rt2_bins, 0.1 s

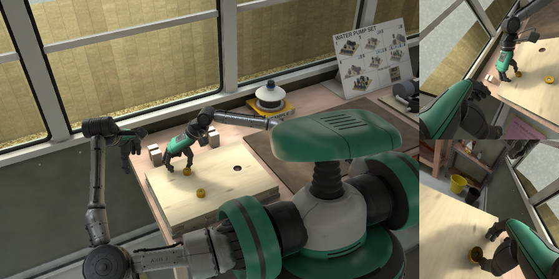R 562 231 71, 1 0 -100, 26 97 1, 42, tips 13 20 124, 23 76 125, 7 76 125, -10 40 66, -22 39 59. L 471 391 229, 0 0 -100, -87 49 0, 70, tips 15 -4 124, 21 -89 126, 4 -90 125, -13 -90 122, -28 -92 108. Base. Camera -435 434 950, 76 -24 -60, -34 -94 -6

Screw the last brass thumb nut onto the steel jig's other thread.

0 125 124 128 128 128 148 134 128 128 128 128 128 128 128 128 128 128 128 128 128 128 128 128 128 128 128 128 128 68 128 128 128 128 128 128 128 128 128 128 128 128 128 128 128 128 128 128
